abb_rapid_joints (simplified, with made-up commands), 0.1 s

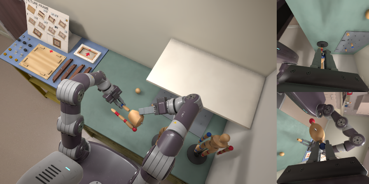R joints 5 9 2 96 -129 -107 128, 334 -47 466, -39 78 -49, -52 25 81, 20. L joints 11 28 -7 122 -136 -59 34, 391 119 220, -8 -62 -78, 97 -21 7, 15. Torso joints 714. Base. Camera 55 -173 1284, 39 21 -90, 49 -87 0
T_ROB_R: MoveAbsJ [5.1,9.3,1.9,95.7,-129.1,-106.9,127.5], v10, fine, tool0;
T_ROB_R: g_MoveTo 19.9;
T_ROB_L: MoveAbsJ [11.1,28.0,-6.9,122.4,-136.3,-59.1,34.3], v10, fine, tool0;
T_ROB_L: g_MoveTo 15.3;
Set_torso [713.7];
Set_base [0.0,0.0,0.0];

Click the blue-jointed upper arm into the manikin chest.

T_ROB_R: MoveAbsJ [-0.8,12.4,2.2,92.8,-134.5,-106.7,124.3], v300, fine, tool0;
T_ROB_R: g_MoveTo 0.0;
T_ROB_L: MoveAbsJ [13.9,26.5,-7.2,123.3,-136.6,-66.8,41.2], v200, fine, tool0;
T_ROB_L: g_MoveTo 0.0;
